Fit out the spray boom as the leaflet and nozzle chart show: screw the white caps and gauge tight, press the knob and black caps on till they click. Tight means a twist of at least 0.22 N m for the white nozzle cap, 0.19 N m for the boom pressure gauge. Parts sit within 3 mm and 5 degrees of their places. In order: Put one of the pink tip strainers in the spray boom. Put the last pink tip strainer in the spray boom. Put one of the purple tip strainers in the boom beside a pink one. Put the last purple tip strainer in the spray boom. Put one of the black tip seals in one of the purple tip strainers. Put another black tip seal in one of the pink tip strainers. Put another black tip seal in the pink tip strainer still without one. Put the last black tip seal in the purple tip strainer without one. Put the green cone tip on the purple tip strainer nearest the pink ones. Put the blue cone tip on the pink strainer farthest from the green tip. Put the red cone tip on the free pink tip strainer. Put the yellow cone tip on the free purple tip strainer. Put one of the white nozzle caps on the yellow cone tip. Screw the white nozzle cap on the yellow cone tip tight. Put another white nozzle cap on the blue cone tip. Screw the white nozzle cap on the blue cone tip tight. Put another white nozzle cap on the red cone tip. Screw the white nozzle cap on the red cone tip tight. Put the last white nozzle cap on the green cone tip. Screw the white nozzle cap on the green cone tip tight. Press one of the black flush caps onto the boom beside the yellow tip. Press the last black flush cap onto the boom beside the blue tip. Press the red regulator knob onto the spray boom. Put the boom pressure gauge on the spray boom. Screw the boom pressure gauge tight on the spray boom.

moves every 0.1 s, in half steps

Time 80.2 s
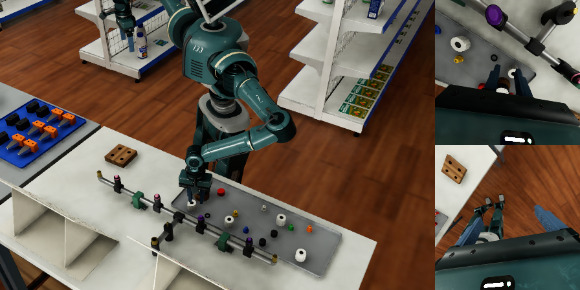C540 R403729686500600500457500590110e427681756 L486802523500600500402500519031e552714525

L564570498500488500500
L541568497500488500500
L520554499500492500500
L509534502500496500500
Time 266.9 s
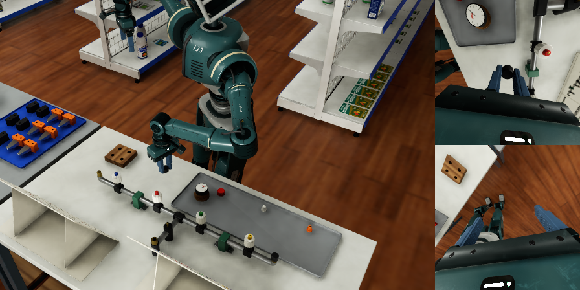C540 R403729686500600500457500590110e427681756 L452783548501600500426501433024e523725519

L392488529
L391490527
L392492522
L390496521
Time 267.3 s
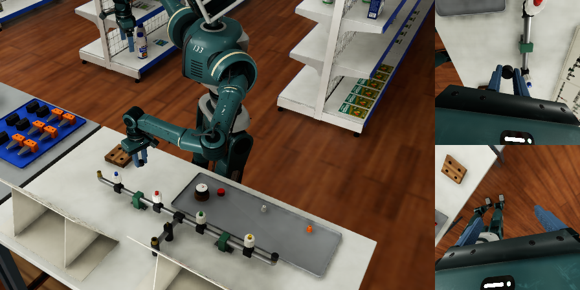C540 R403729686500600500457500590110e427681756 L428781553501600500426501433024e499731522

L389500519
L389506517
L390514515
L394524514
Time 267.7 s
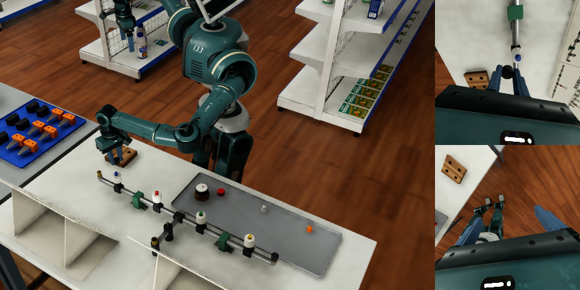C540 R403729686500600500457500590110e427681756 L404783557501600500426501433024e477732532

L399536510
L421546506
L449552503
L475544498
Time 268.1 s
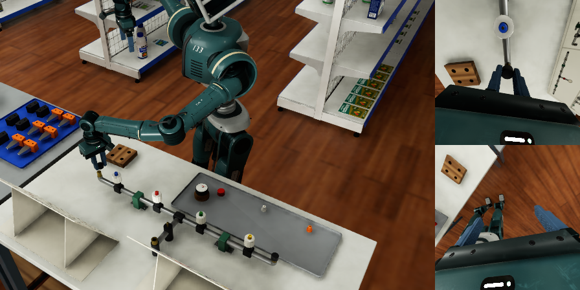C540 R403729686500600500457500590110e427681756 L390792558501600500426501433024e463734544

L491528498
L499512498
hold
L499502498
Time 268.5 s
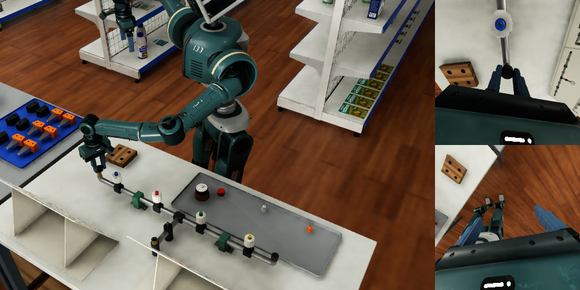C540 R403729686500600500457500590110e427681756 L389795558500600500426500433024e463735546

hold
hold
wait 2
L499512504
L498524509
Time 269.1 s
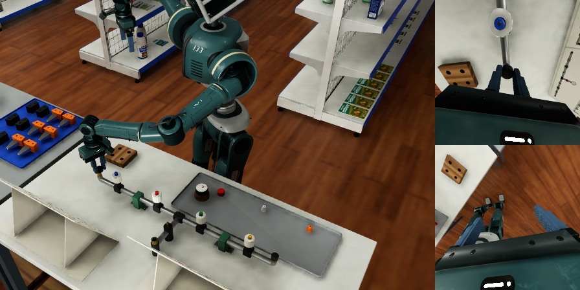C540 R403729686500600500457500590110e427681757 L389797559500600500426500433024e463736546

L498530509
L499528504
L500526500
L500536500
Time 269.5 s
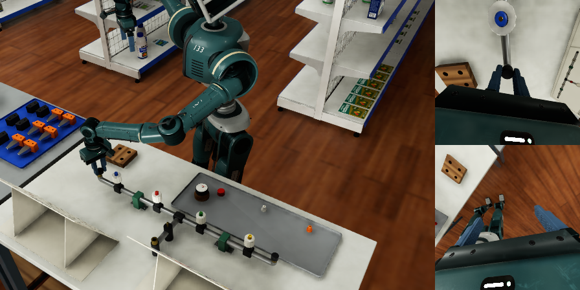C540 R404729686500600500457500590110e427681756 L389799559499600500426499433024e462737547

L500544500
L501548502
L497542505
L498526509
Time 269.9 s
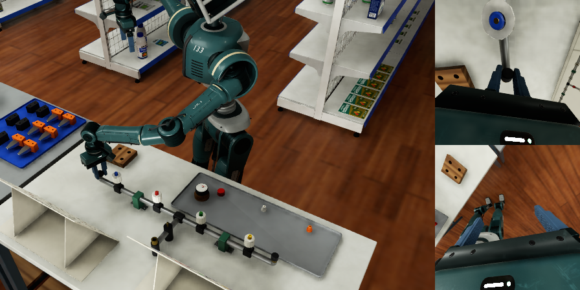C540 R404729686500600500457500590110e427681756 L389803558500600499426499432024e462739548

L498510509
L498502509
L498500509
hold
hold
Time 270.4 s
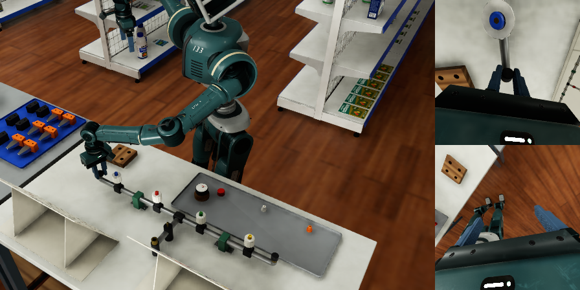C540 R403729686500600500457500590110e427681757 L389803558500600499426500432024e462739548

L501496504
L505490497
L508476492
L508466490500500500500
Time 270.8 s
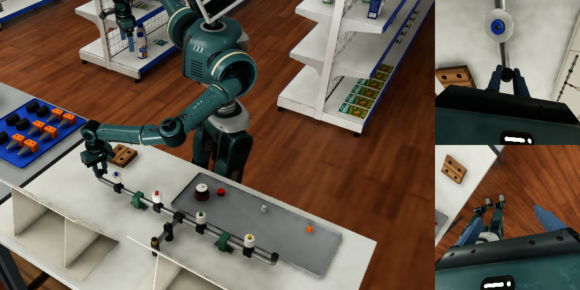C540 R403729686500600500457500590110e427681757 L390800557500600500426500433024e463738546

L512466497492500494500
L520474505484500486500
L534486526480500480500
L547498545478500481500
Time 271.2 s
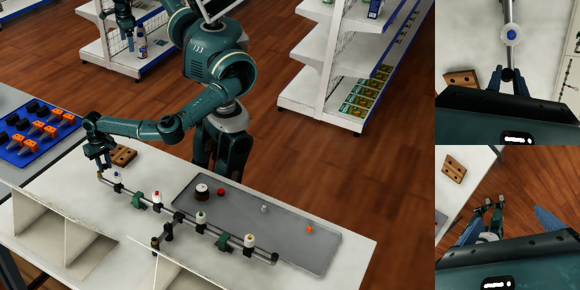C540 R403729686500600500457500590110e427681757 L396795561510599489426500433024e462735546

L550512549478500481500
L547524545480500480500
L548540549480500480500
L551550551481500482500
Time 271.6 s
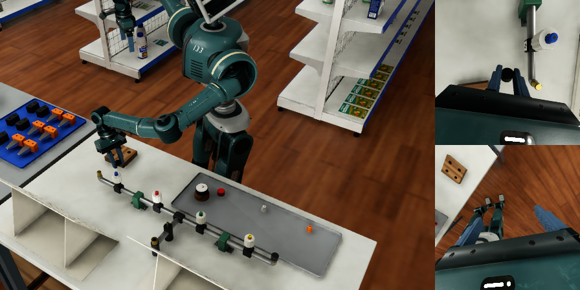C540 R403729686500600500457500590110e427681756 L406802571523594474426500433024e459738551

L542550543481500482500
L530544527480500480500
L518546512480500480500
L509548502481502482500
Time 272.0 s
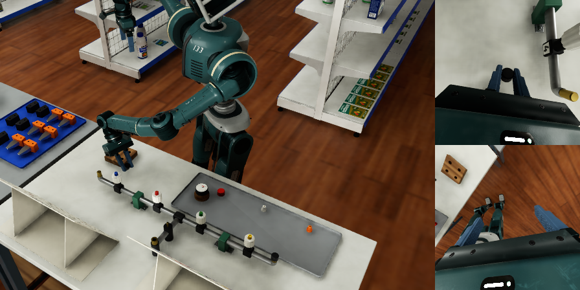C540 R403729686500600500457500590110e427681756 L412812576536584461426500433024e455743562

L501540498487502491500
L499528498
L500516500
hold
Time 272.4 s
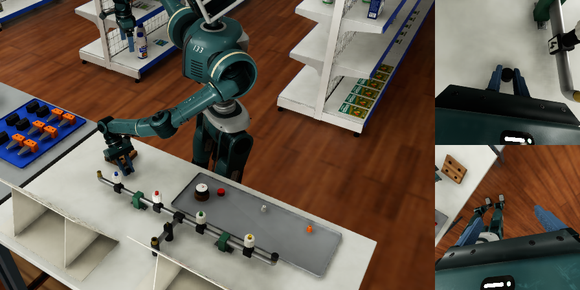C540 R403729686500600500457500590110e427681756 L412817576538582457426500433024e454746568

hold
hold
L499500498
L499504498
L500506500
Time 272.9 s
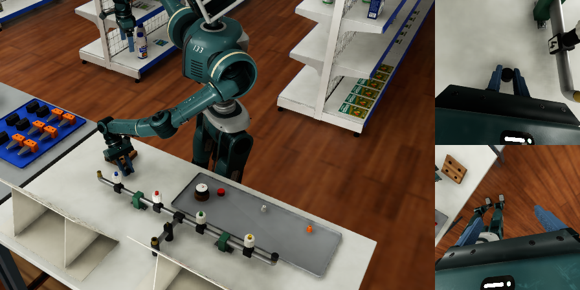C540 R403729686500600500457500590110e427681757 L412818576538582457426499433024e454746568

L501508502
L500508500
L500508500
L500506500
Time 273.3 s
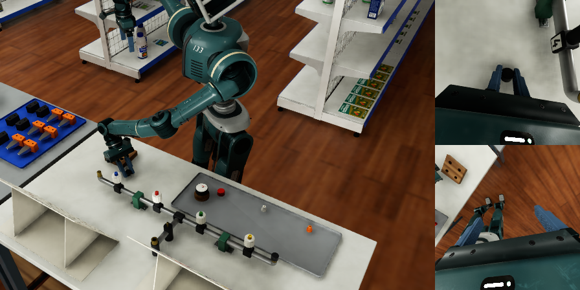C540 R403729686500600500457500590110e427681757 L412819576538582457426499433024e454747569

L500506500
L500508500
L501508502
L500500500
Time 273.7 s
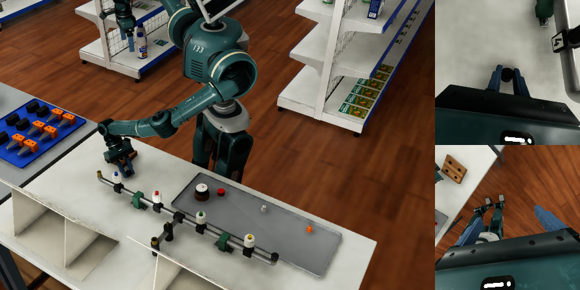C540 R403729686500600500457500590110e427681757 L412820576538582457426499433024e453747570

hold
hold
hold
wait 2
L500500500501498498515
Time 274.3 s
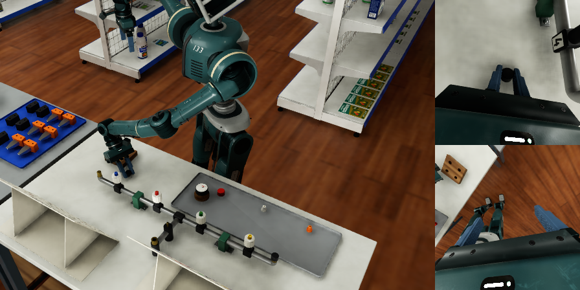C540 R403729686500600500457500590110e427681757 L412820576538582457426499433024e454747569

hold
L501500502
hold
L500498500505500505497
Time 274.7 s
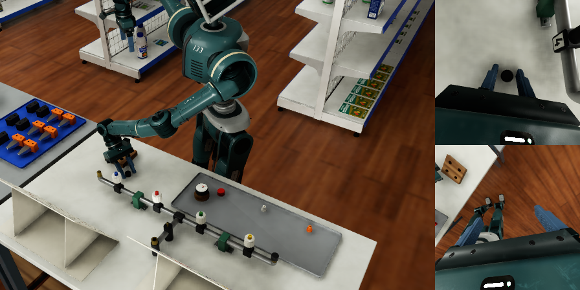C540 R403729686500600500457500590110e427681757 L412820576539582458426501432039e453747570

L498496501511500510500
L497492503517500516500
L495488505522498519507
L495486505524498521500
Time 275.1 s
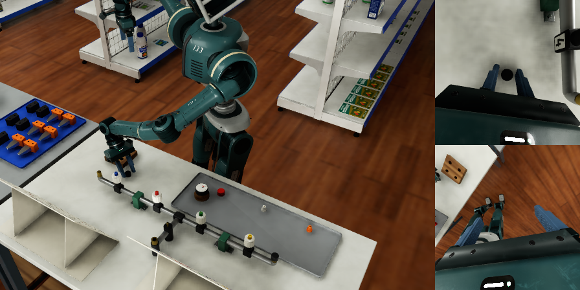C540 R403729686500600500457500590110e427681757 L411818576530590468426500432036e457746560

L495488503525500522500
L495488503525500522500
L495488505525500522500
L495488505524500521500
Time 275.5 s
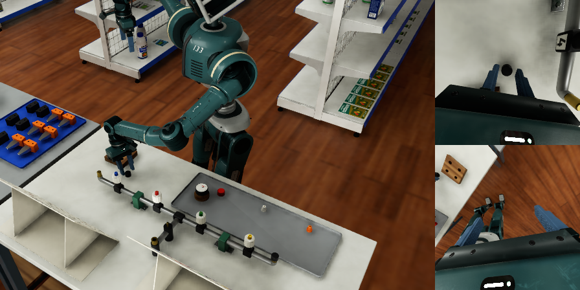C540 R403729686500600500457500590110e427681757 L410816577514598485426500433036e465745549

L495488505524498521500
L497490503521498517500
L499494502516500512500
L498496501
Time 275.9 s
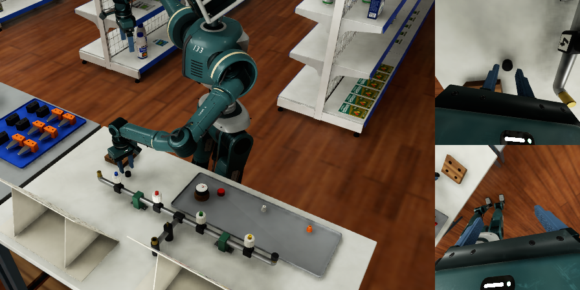C540 R403729686500600500457500590110e427681757 L409814578501600500426501432036e473746542

hold
hold
hold
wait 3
L502508499
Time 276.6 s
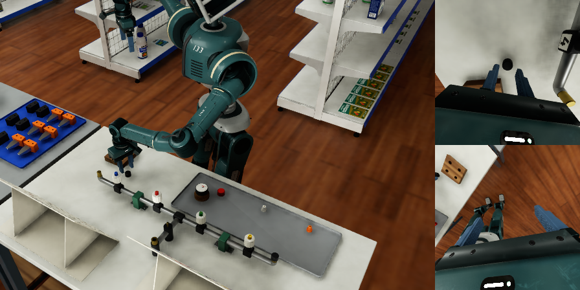C540 R403729686500600500457500590110e427681757 L409813578501600500426501432036e473746542

L502516499
L502526499
L501532498
L502526499
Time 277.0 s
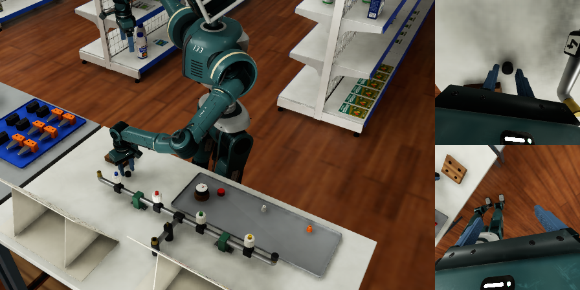C540 R403729686500600500457500590110e427681756 L410818578501600500426501433036e473748543

L502518499
hold
hold
hold
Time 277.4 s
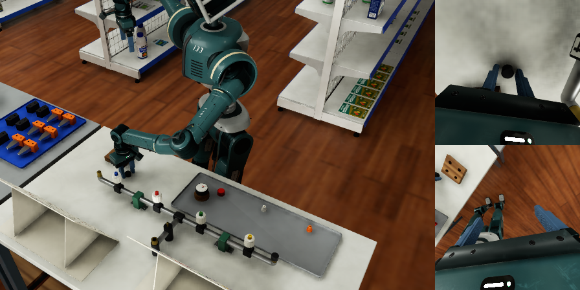C540 R403729686500600500457500590110e427681756 L410821578501600500426501433036e473749543

L498500501500500500477
hold
L500500500
hold
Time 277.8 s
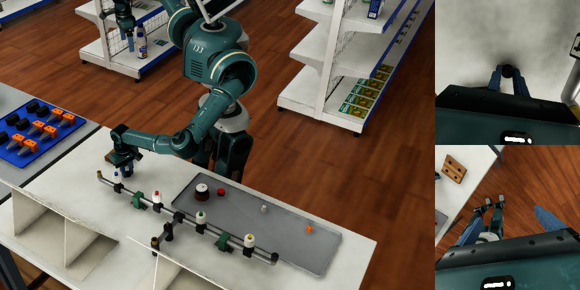C540 R403729686500600500457500590110e427681757 L410821578501600500426501433024e473749543

hold
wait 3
L500490500
L500476500
L500454500
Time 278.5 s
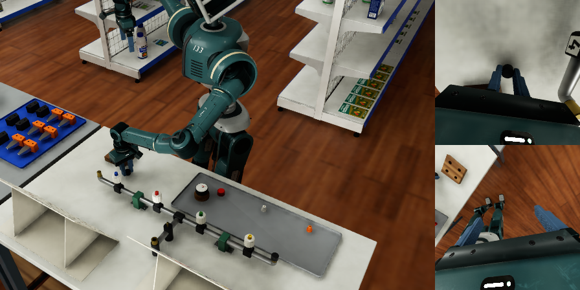C540 R403729686500600500457500590110e427681757 L410817578501600500426501433024e473748543

L499436498
L492428492
L481430482500500500500
L464438464
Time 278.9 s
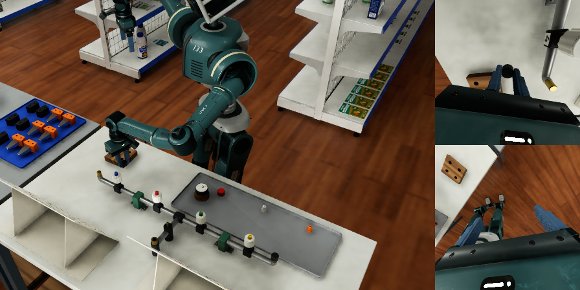C540 R403729686500600500457500590110e427681757 L407802575500600500426500433024e472742540

L447446450
L437460442
L435474441
L444488446
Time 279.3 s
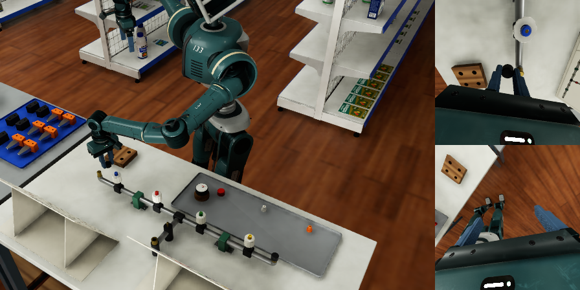C540 R403729686500600500457500590110e427681757 L394794563501600501426501432024e466735542

L458496459499500502500
L474504474
L486508485
hold
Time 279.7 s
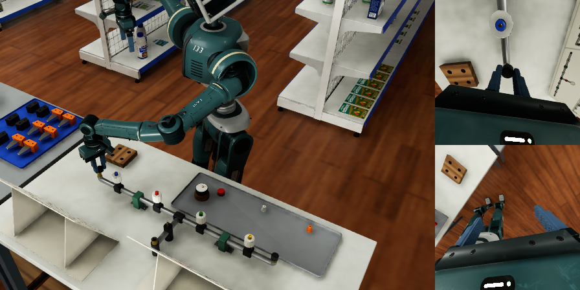C540 R403729686500600500457500590110e427681756 L389795558500600500426500432024e463734545

hold
hold
L500500500
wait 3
L493506506
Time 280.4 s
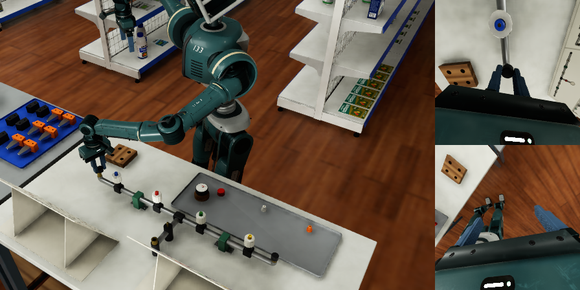C540 R403729686500600500457500590110e427681757 L389795558500600500426500432024e463734545

L489510513
L488516516
L489520513
L494522508
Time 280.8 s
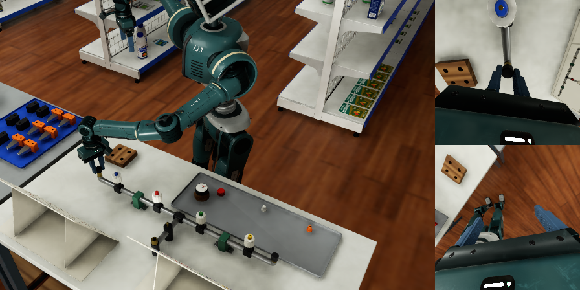C540 R403729686500600500457500590110e427681757 L387799561500600500426500432024e460735549

L497520503
L499520498
L500522500
L500520500
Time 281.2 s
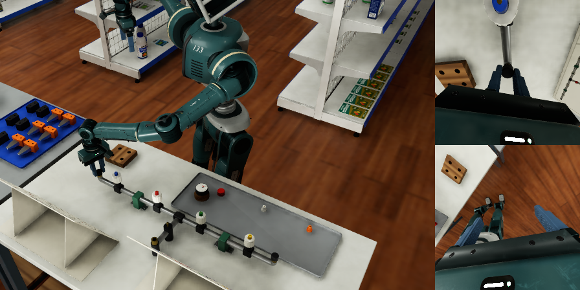C540 R404729686500600500457500590110e427681757 L386802561500600500426500432024e460737550

L500522500
L500524500
L500522500
L500514500
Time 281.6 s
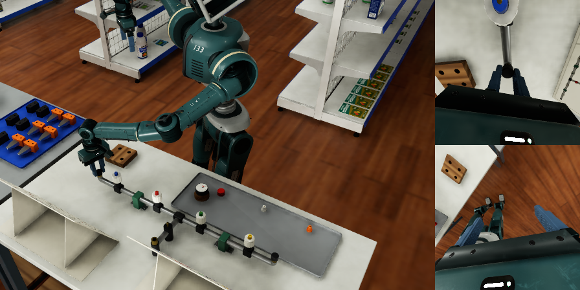C540 R404729686500600500457500590110e427681757 L386802561500600500426500432024e459737551

L500506500
L500504500
hold
hold
L500500500
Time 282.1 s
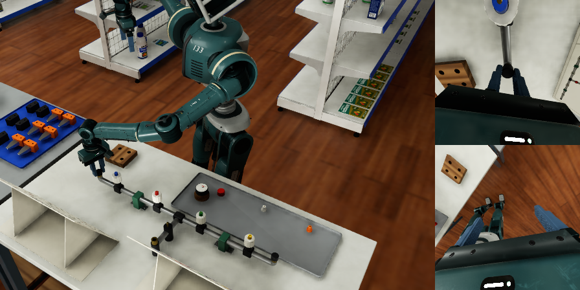C540 R403729686500600500457500590110e427681757 L386802561500600500426500432024e460737550

hold
hold
hold
L500500500500500500515
L500500500500500500512
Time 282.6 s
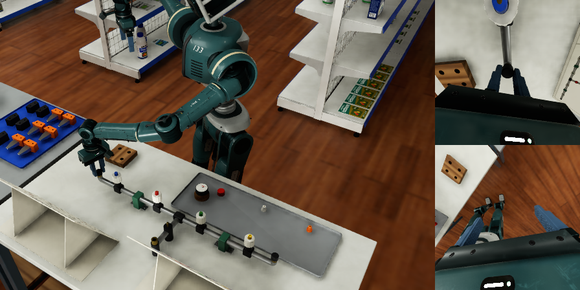C540 R403729686500600500457500590110e427681757 L386802561500600500426500432029e460737550

hold
hold
L500496500
L500484500
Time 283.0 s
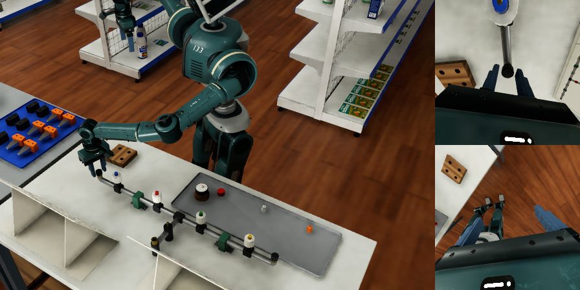C540 R403729686500600500457500590110e427681757 L386801561500600500426500432036e460737550

L502464499
L512436497
L530422490500500500506
L558426485
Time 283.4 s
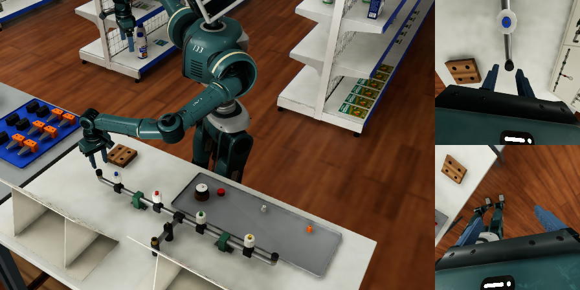C540 R403729686500600500457500590110e427681757 L391788560500600500426500432041e463732544

L582442482
L598460480
L606476480
L611490481
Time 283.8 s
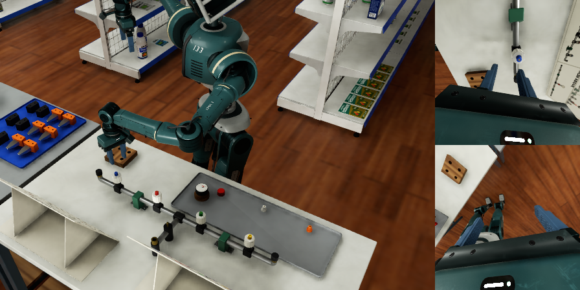C540 R403729686500600500457500590110e427681757 L412780556499600500426499432042e479729530

L613500482
L614508484
L612514487
L611518489
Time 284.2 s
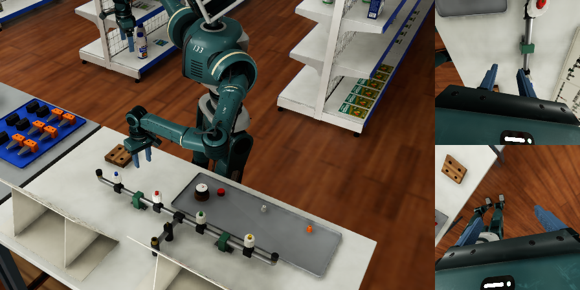C540 R403729686500600500457500590110e427681757 L436782553499600500426499432042e501729521

L611520489
L610524492
L610528494
L609530496
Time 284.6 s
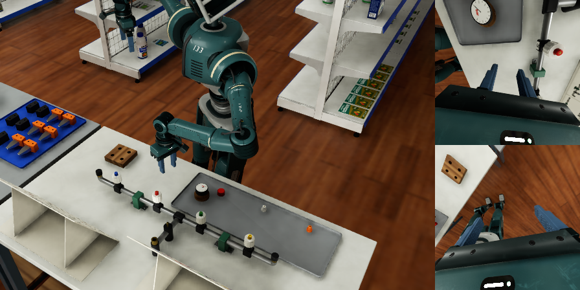C540 R403729686500600500457500590110e427681757 L459787551500600500426500432042e523725519

L609532498
L605536499
L604538501
L602540502
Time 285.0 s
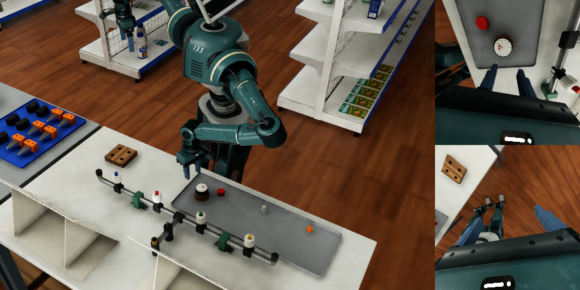C540 R403729686500600500457500590110e427681757 L482795552500600500426500432042e545717522

L600546504
L599552505
L588554506
L570552506
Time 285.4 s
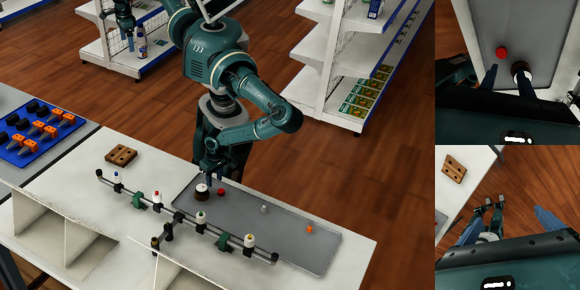C540 R403729686500600500457500590110e427681757 L502806553500600500426500433042e556707528

L547546504
L523534502
L508520500
L502508499
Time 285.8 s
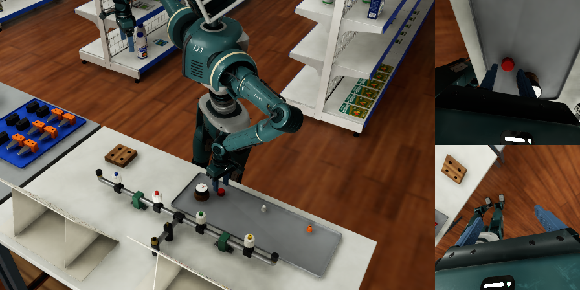C540 R403729686500600500457500590110e427681757 L506812553500600500426500433042e556707528

hold
hold
L500500500
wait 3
L500508500
L499516498
L501526498
